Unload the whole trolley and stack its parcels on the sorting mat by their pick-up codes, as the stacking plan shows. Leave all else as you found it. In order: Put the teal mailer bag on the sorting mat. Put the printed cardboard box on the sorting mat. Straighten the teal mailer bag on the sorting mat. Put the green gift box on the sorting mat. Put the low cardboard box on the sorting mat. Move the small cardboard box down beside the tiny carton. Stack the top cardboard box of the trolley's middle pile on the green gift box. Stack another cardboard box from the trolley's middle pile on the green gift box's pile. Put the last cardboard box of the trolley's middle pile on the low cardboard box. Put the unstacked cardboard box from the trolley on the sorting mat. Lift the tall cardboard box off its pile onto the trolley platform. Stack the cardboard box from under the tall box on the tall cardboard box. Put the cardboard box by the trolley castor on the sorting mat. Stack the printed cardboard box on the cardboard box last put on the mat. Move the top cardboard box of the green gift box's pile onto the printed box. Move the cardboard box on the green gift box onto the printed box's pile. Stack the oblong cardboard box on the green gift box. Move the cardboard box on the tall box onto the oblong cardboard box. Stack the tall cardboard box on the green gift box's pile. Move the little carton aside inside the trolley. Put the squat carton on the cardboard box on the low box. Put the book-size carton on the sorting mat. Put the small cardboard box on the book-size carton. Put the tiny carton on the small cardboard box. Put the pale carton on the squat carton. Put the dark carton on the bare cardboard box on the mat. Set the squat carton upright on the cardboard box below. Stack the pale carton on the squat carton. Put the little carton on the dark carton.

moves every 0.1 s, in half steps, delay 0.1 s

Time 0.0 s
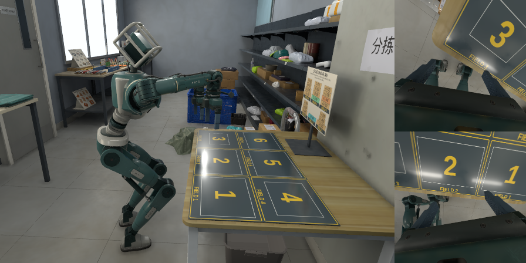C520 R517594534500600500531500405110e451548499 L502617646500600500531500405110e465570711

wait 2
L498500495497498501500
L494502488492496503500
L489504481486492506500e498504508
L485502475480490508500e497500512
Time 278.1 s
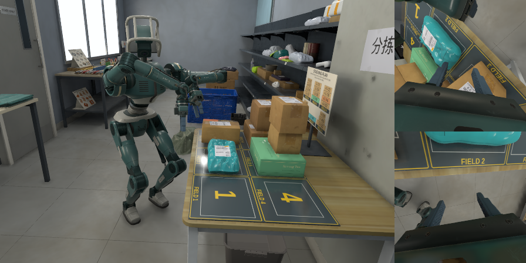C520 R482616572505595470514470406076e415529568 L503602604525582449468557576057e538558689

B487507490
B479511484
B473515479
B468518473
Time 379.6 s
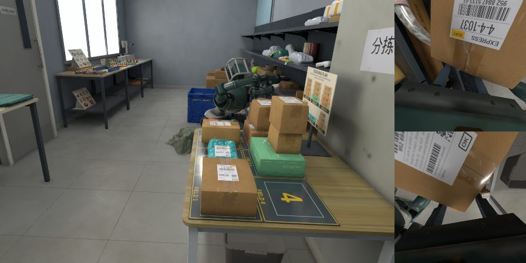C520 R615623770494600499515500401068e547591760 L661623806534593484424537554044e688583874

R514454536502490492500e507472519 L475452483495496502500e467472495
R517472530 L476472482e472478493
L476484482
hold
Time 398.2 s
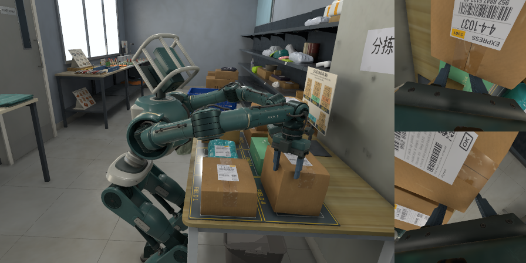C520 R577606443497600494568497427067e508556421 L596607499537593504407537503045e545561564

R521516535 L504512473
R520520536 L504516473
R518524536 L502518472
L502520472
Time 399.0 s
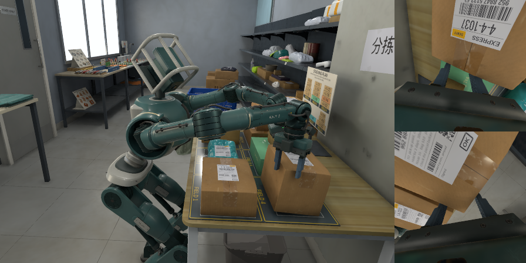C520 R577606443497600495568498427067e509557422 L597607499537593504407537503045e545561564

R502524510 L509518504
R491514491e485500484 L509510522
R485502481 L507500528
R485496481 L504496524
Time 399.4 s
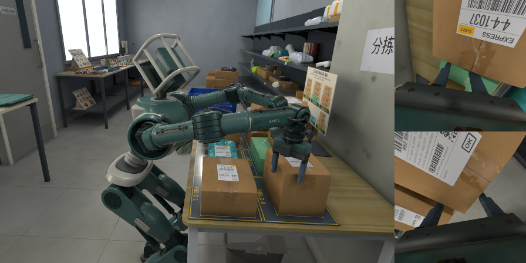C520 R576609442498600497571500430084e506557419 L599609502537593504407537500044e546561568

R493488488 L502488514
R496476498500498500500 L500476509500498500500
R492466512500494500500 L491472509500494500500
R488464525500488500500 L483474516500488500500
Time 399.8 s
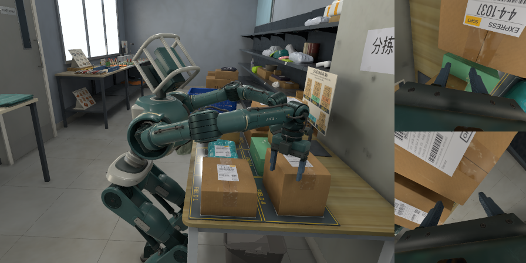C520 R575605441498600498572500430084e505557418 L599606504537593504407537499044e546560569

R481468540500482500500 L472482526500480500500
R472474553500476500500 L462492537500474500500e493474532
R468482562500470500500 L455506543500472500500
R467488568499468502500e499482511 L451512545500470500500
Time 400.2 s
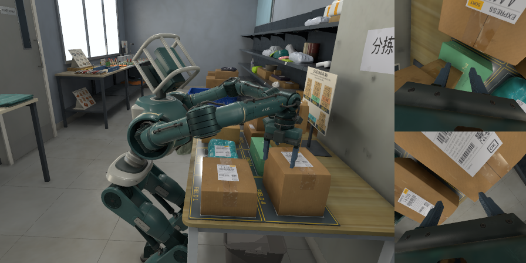C520 R570599451499600498582500442084e504553418 L592603511537593510409538484044e545556574

R471494566499470502500e500482513 L455516543500470500500
R473494556500476500500 L461514539502474501500
R478496541500482500500 L470512530502480501500
R487496527500488500500 L481506517499486502500
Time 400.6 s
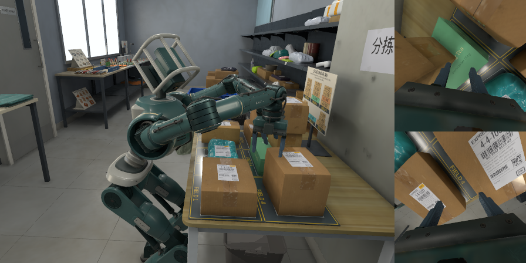C520 R563597465499600496592499462084e504550421 L582606520534592518415538464044e544553583

R493498514502492501500 L489504508
hold
hold
hold
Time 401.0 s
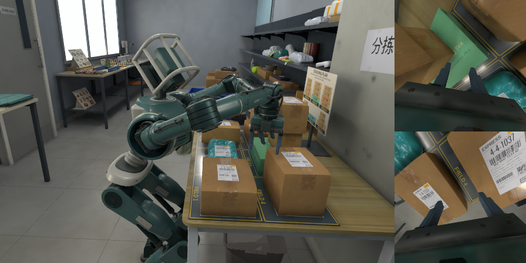C520 R563597467499600497594500465084e504550421 L581606522533593519416537462044e544553584

B499501503
B497503511
B494507523
B491510536
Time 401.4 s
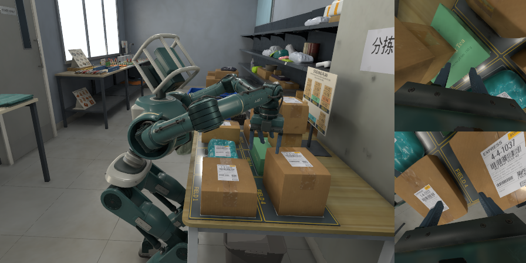C520 R564597472499600497595500468084e507550425 L580607527532593520417537459044e541553589

B488513547
R500500500 B485516557
B483518565
B482519570
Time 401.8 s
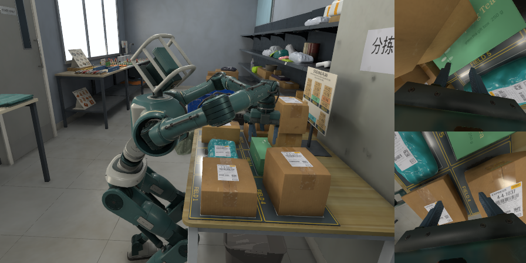C520 R566597499500600497599500484084e518550443 L573607556528593525425537445044e524553610

B481520574
B480521576
B480520575
B481519572
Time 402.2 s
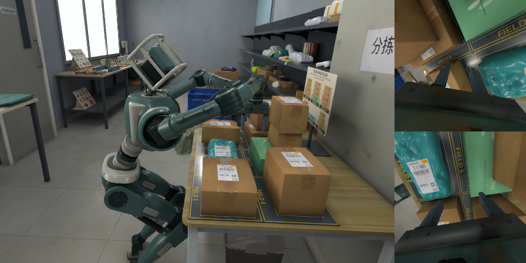C520 R564597531500600497600500504084e526550463 L559607589523593530437537432044e504553629

B482518568
B484517561
B486515553
B489512543
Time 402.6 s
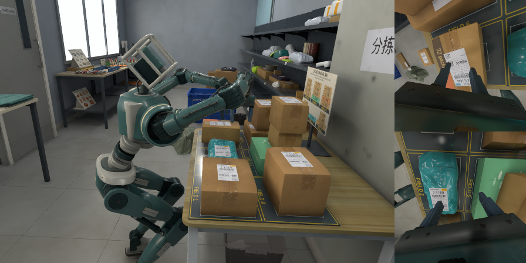C520 R553597564501600497597500526084e532550494 L536607620516593534454537420044e469553649

B492508531
L501500498502500501500 B496505520
hold
hold
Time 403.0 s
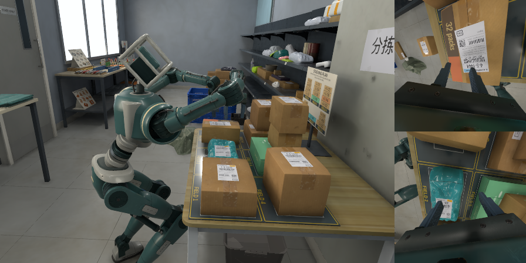C520 R549597574501600497595500532084e532550501 L528606628513593535459538417044e460553652

hold
hold
hold
hold
R501500503500500500490 L498500499
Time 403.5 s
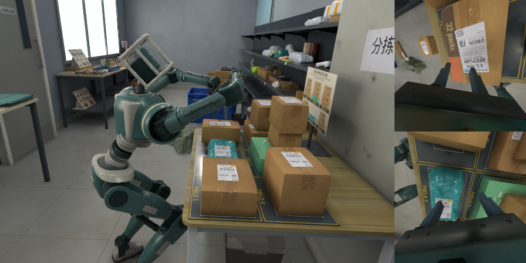C520 R549597573501600497595500532084e532550501 L528607627513593536459538417044e460553652

R506502510500496500500 L489498499500496500500
R514504522500490500500 L478494500500490500500
R523506540500482500500 L464492501500482500500
R531508555500474500500 L449490500500476500500
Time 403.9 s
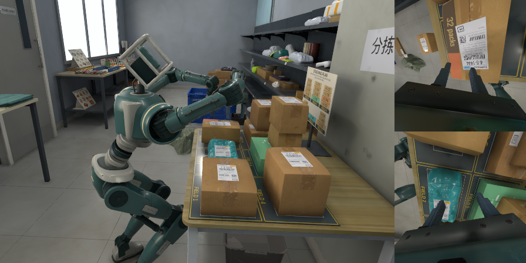C520 R551597577501600497593500537074e533550504 L525606627511593536463538415044e459552653

R539510566500470500500 L437488501500470500500
R543512572501468498500e499512581 L434484499500466500500
R540512568501470498500e492512581 L436486498499468502500
R536508559501472498500 L443488499499474502500
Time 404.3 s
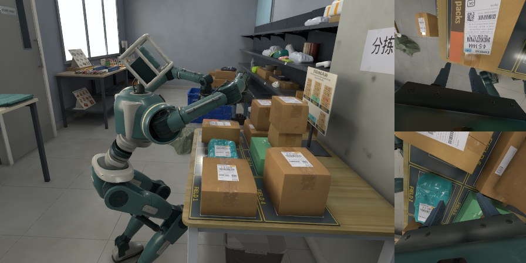C520 R560600591501600497582500557074e534553520 L511603627503592538484538409044e454549656

R529506545501480498500 L456492499500480500500e479486507
R518504531501486498500 L471494500500486500500e486486502
R510502516
hold
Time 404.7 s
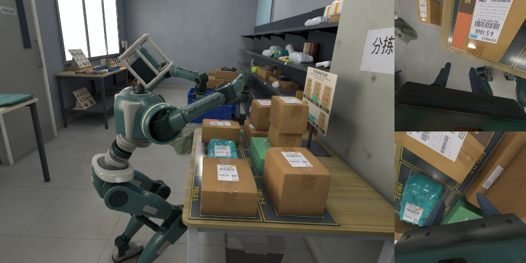C520 R565601600502600497573500568074e531557534 L503601627498592538496538408044e449546658

L500500500
hold
R500502500 L500502500
R499512502 L501510503
R496524505 L499522506
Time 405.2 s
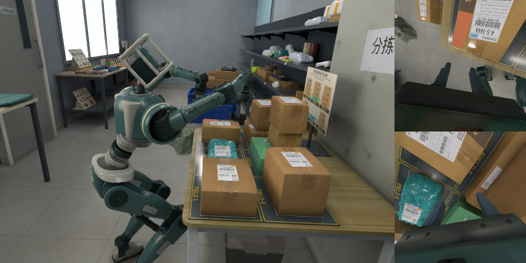C520 R565601600503600497573500568074e531557534 L502601627498592538496538408044e449546658

R493538510500502500500 L501540512
R491552514 L502554514500502500500
R491566514500502500500 L502566514
R493574510e509526500 L501572512500502500500
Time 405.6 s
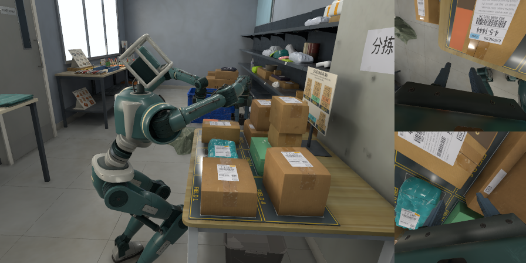C520 R563609602503600497574500567074e533560534 L503609629498592538495538408044e450550660

R497572507502502501500e509524500 L501572507
R498560504 L500562504
R500546500 L500546500
R498530499 L501530498
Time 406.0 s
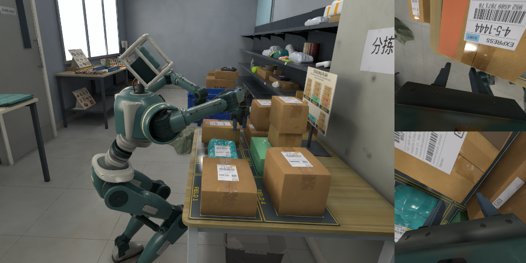C520 R562625604502600498575500566074e535567534 L503626631498593538495538408044e453558663

R490514506 L508514497
R484504515 L514504498
R481500517 L517500497
R482500514 L517500497
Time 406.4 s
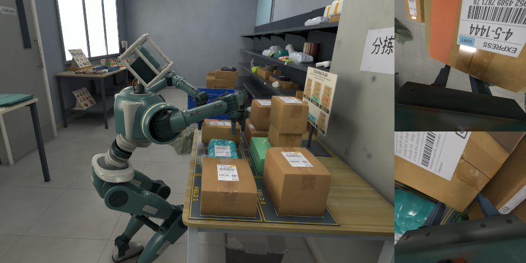C520 R560628606502600498575499566074e535568535 L505629631498593538495538408044e455559662

R483500512 L515500496
R480500515499498502500 L517500497
hold
R480500510
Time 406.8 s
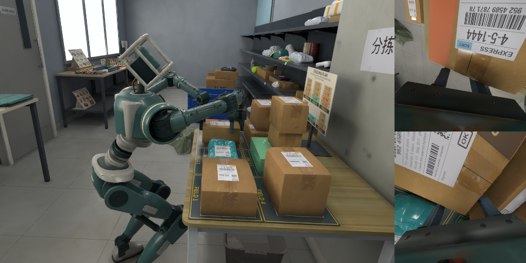C520 R559628607503600498577499564077e534568536 L506629631498592538494538408043e456560661

R480500508501492503507
R480500508
hold
hold
R480494508501492503504 L511494496e503492493
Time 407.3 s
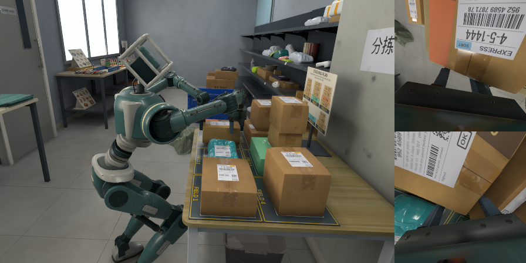C520 R559628607503600497577499564078e534568537 L506629631498592539493538408044e456560661

R478486509 L511484496
R474470503501494503500 L509468495499500497500
R466456497501496503504 L507452495499504497500
R458442486502500501500e496458476 L499438488499506497500
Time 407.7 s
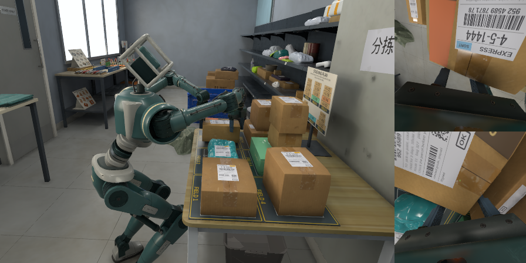C520 R559624606503600497578499562073e534567536 L506625630499592538492538408044e455558661

R449434478501502503504e494450466 L494430486499510497500
R440428467501506503500 L490424484499514497500
R435428464501508503504 L486422482501514498500
R433428463501508503500 L485424480501514498500e478462491
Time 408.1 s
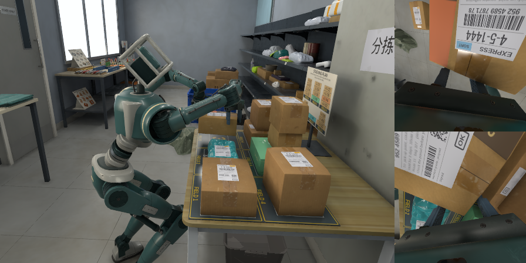C520 R552611599503600497584499554071e534558528 L502611628503593538482538409044e450552662

R431428463501510503500 L485424480498516499500e476462491
R431428463501510503500 L485424480498516499500
R433428463501510503500 L485424475499514497500
R433428463501510503500e477458465 L485424475499514497500e472454480
